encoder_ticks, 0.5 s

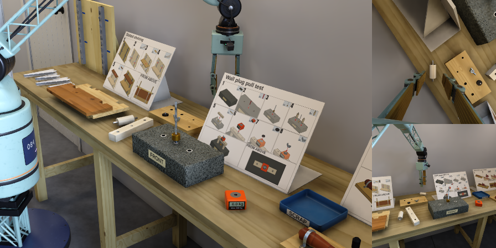R joints -6 44 80 0 57 96, 916 97 147, -1 -1 -100, -100 -1 1, 58. Torso joints 45. Base. Camera 877 -1684 766, -6 92 -39, 100 7 1
1976,2546,2963,2044,2693,3137,58,45,0,0,2048

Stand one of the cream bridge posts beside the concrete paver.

1976,2576,2992,2050,2622,3054,58,45,0,0,2048
